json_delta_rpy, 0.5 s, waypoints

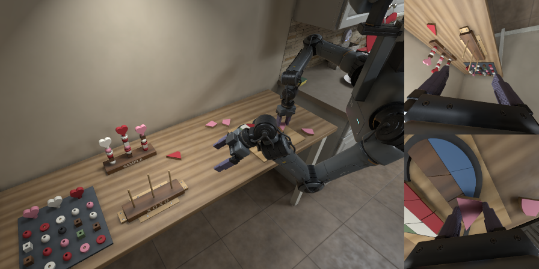R 323 -267 69, 0 0 -100, -87 -49 0, 46. L 578 332 298, 70 11 -71, -27 95 -12, 94. Base. Camera 455 923 903, 23 -73 -64, -96 -29 -1

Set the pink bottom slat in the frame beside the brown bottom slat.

{"right": {"position": {"x": 12.4, "y": 86.3, "z": -6.2}, "rotation": {"roll": 0.4, "pitch": 0.0, "yaw": 19.5}, "grip": 0.41}, "left": {"position": {"x": -0.1, "y": 0.0, "z": 0.1}, "rotation": {"roll": -0.1, "pitch": 0.1, "yaw": -0.1}}, "base": {"forward": 0.3, "left": 0.3, "turn_left": 0.0}}
